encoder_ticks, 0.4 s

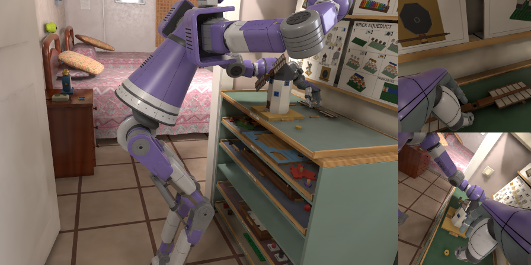R joints 126 72 -66 112 126 -87 -31, 390 -222 1146, 0 0 -100, 17 98 0, 28, tips 15 25 124, 23 68 125, 6 68 126, -10 40 66. L joints 82 12 -27 44 48 -52 12, 725 106 831, -1 -46 -89, -100 1 0, 10, tips 15 -29 124, 15 -64 125, 6 -44 73, -10 -40 65. Torso joints 408. Base. Camera -307 -1200 1235, 30 89 -35, 95 -30 5
3481,2870,1298,3323,3483,1060,1694,28,15,25,124,23,68,125,6,68,126,-10,40,66,2979,2182,1740,2551,2596,1456,2180,10,15,-29,124,15,-64,125,6,-44,73,-10,-40,65,408,0,0,2048

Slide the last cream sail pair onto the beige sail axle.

3481,2870,1298,3323,3483,1060,1694,28,15,25,124,23,69,125,6,68,125,-10,40,66,2979,2180,1740,2548,2595,1460,2179,11,15,-28,124,15,-66,125,6,-44,75,-10,-40,67,408,0,0,2048
